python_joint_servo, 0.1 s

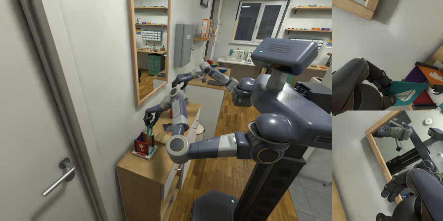R joints 82 87 -60 110 84 -63 -6, 498 -316 311, 42 -11 -90, 81 50 31, 28, tips 15 26 124, 24 69 125, 6 68 125, -10 40 66, -21 39 59. L joints 5 79 -67 82 26 -104 40, 577 35 210, 12 41 -90, -99 16 -6, 0, tips 15 -40 125, 24 -54 125, 7 -53 126, -10 -41 58, -21 -41 52. Torso joints 568. Base. Camera 318 698 712, 21 -84 -49, -96 -26 3
right.servo_j([1.438, 1.521, -1.049, 1.927, 1.468, -1.091, -0.100])
right.gripper.move(0.028)
right.move_thumb(0.015, 0.026, 0.124)
right.move_index(0.024, 0.069, 0.125)
right.move_middle(0.006, 0.068, 0.125)
right.move_ring(-0.010, 0.040, 0.066)
right.move_little(-0.021, 0.039, 0.059)
left.servo_j([0.085, 1.381, -1.169, 1.429, 0.456, -1.821, 0.693])
left.gripper.move(0.000)
left.move_thumb(0.015, -0.040, 0.125)
left.move_index(0.024, -0.054, 0.125)
left.move_middle(0.007, -0.053, 0.126)
left.move_ring(-0.010, -0.041, 0.058)
left.move_little(-0.021, -0.041, 0.052)
torso.move(0.568)
base.move(0.000, 0.000, 0.000)

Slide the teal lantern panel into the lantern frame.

right.servo_j([1.437, 1.523, -1.048, 1.925, 1.469, -1.093, -0.100])
right.move_thumb(0.015, 0.025, 0.124)
right.move_ring(-0.010, 0.040, 0.065)
right.move_little(-0.020, 0.038, 0.059)
left.servo_j([0.107, 1.376, -1.193, 1.443, 0.465, -1.809, 0.705])
left.move_thumb(0.015, -0.048, 0.122)
left.move_index(0.023, -0.051, 0.124)
left.move_middle(0.006, -0.048, 0.124)
left.move_ring(-0.010, -0.041, 0.057)
